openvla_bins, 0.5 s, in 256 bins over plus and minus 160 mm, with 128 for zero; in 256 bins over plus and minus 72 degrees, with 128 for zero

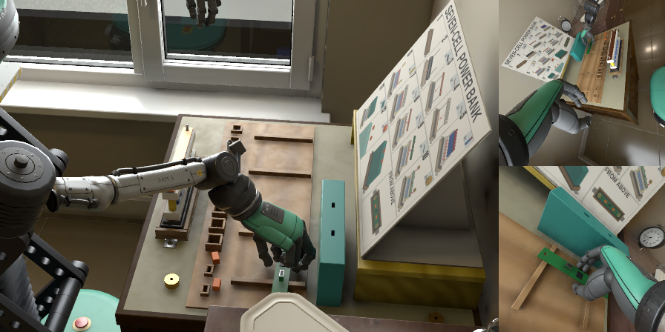R 57 162 1244, 3 80 60, 99 6 -14, 33, tips 14 23 124, 24 71 126, 6 71 126, -10 40 66, -21 39 60. L -107 -314 1531, 0 79 61, -54 -52 67, 28, tips 15 -25 125, 24 -68 126, 6 -68 126, -10 -40 66, -22 -39 60. Base. Camera 1714, 0 -79 -61

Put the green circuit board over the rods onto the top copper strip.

128 130 130 128 128 128 83 128 131 128 128 125 128 128 126 128 128 128 128 128 128 128 128 128 128 128 128 128 74 128 128 128 128 128 128 128 128 128 128 128 128 128 128 128 128 128 128
